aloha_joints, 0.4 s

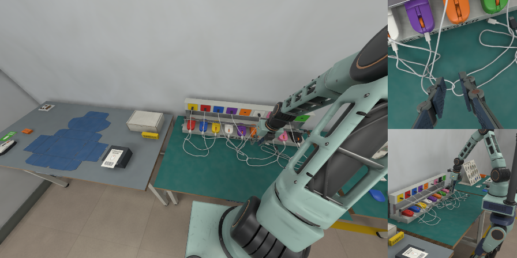R joints 34 29 15 120 -10 23 -11, 468 -148 159, 17 0 -98, -2 -100 0, 27. Torso joints 438. Base. Camera -3 147 770, 64 9 -76, 14 -99 0
[0.593, 0.510, 0.269, 2.087, -0.174, 0.401, -0.194, 0.20, 0.438, 0.000, 0.000, 0.000]

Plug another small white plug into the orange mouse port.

[0.593, 0.510, 0.269, 2.087, -0.174, 0.401, -0.194, 0.20, 0.438, 0.000, -0.050, -0.006]
